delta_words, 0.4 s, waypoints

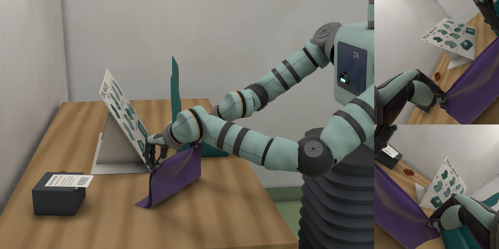R 21 476 1319, -22 96 16, -78 -28 56, 0, tips 12 33 105, 16 44 105, 4 43 106. L -90 477 1162, -22 96 16, 78 27 -56, 0, tips 16 -31 105, 17 -44 106, 3 -36 104. Base. Camera 600, 0 30 95, 100 0 0

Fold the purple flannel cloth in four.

R right 42 down 47 near 30 tipaway 2 tipleft 3t503527487i501484493m500489494 L right 42 down 48 near 30 tipaway 2 tipleft 3t500472487i499519491m501505496 B500500500
